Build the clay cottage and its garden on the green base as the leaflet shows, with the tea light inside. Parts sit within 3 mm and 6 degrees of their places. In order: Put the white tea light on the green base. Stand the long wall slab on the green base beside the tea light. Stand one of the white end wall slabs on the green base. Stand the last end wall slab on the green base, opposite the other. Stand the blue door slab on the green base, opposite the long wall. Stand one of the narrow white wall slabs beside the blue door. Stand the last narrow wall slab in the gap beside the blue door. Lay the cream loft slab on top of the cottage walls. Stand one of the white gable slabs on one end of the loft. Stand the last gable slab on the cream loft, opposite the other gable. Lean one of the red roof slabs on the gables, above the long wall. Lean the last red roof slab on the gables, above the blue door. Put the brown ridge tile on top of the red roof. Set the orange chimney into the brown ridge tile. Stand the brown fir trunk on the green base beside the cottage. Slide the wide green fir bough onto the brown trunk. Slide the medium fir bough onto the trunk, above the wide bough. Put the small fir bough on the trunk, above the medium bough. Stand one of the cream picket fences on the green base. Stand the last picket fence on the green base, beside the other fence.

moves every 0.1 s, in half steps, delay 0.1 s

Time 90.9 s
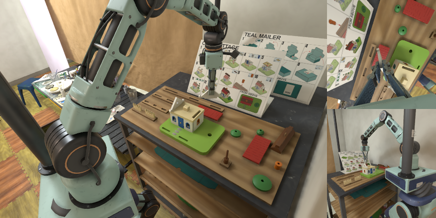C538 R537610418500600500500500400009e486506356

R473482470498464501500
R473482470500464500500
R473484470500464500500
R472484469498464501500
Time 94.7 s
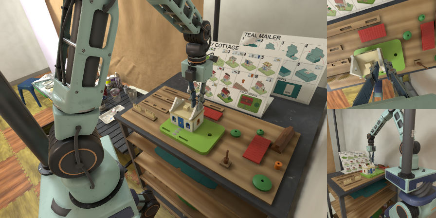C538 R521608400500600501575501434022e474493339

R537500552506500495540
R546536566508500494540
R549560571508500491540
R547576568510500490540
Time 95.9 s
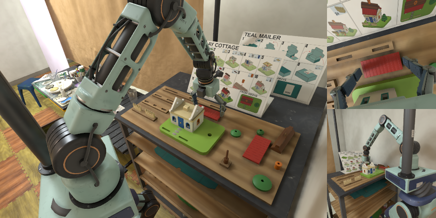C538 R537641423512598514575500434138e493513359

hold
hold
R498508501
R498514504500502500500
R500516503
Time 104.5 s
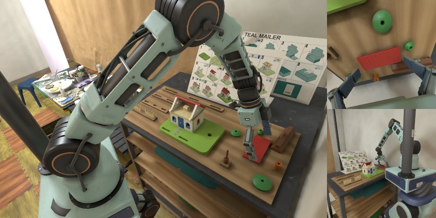C538 R574640361528593474567501574138e507516336

hold
hold
hold
R500508500
R500516500502502499500
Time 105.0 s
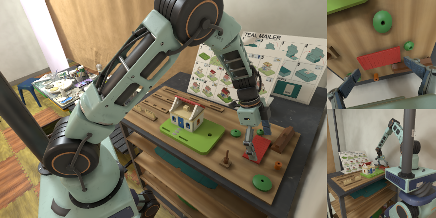C538 R574640361528593474567501574138e507516336

R502518499
R499514498
R500512500
R500510500
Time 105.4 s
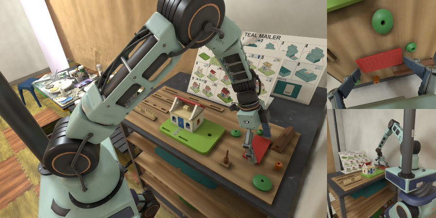C538 R574644361528593475567500574138e508518337

R500506500
hold
R500502500
R500500500500500500460e504504492
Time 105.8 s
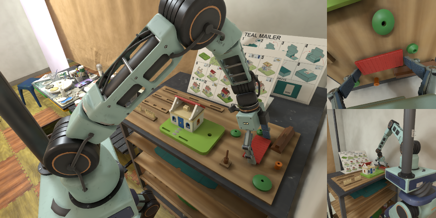C538 R574645361528593475567500574138e508518337

R500500500500500500460e504504492
R500500500500500500460e502502496
R500500500500500500460
R500500500501500502490
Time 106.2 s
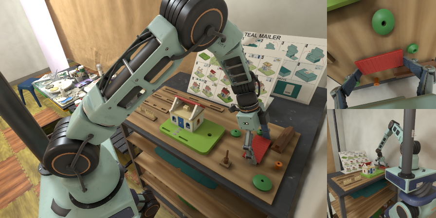C538 R574645361528593475568500574131e509518336

R500500500501500502490
R500496500500502500490
R495472504504508499500
R488446507510514497500
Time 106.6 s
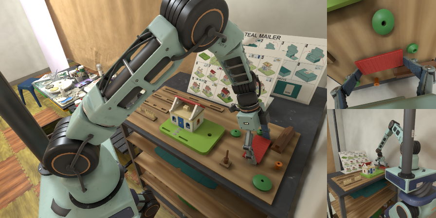C538 R574644361527593475568500573131e508517335

R473430514516522495500
R459430523521530494500
R450440530522532495500
R445450531520530496500
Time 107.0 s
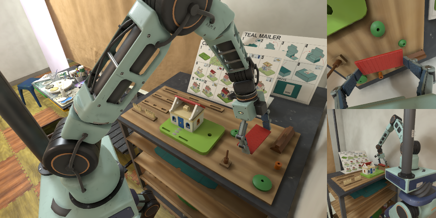C538 R565628366528595484582485556131e497505331

R442458534520532496500
R441464535522532498500
R442468534523530500500
R444468532523530500500
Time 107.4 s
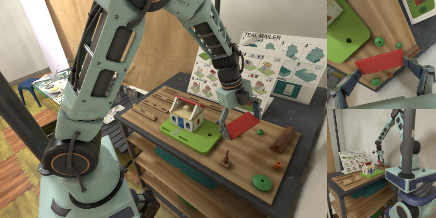C538 R552620373528596493592476531131e485497330

R445470531521532501500
R444470532521532501500
R444470532521530501500
R445470531521530501500
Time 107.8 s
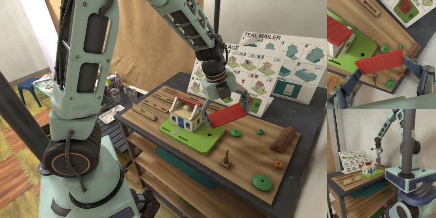C538 R542614379528596501596472507131e473491329

R445470534521532504500
R442468534522532505500
R442470534522530505500
R442472534522530505500
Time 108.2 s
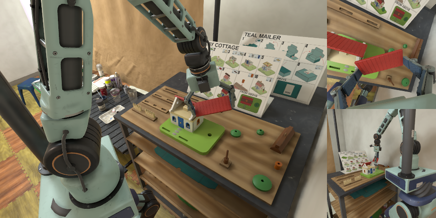C538 R528607387527596511594476476131e461487328

R439476536521530506500
R436482536521530506500
R436492536521528506500
R440502533519526508500
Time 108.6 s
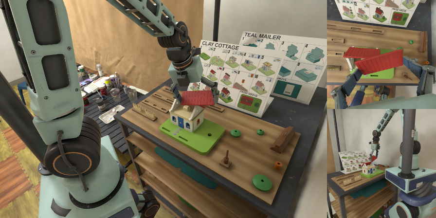C538 R514603394527594520586486452131e450485326

R450520530518522509500
R460536524516520507500
R476552514515520506500
R488554507512516506500
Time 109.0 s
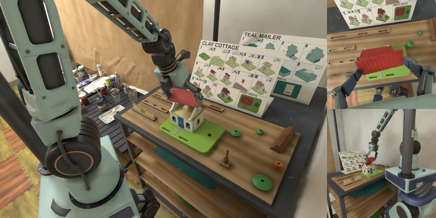C538 R505610399526593527577496437131e452485328

R494534505508508504500
R498510501
hold
hold
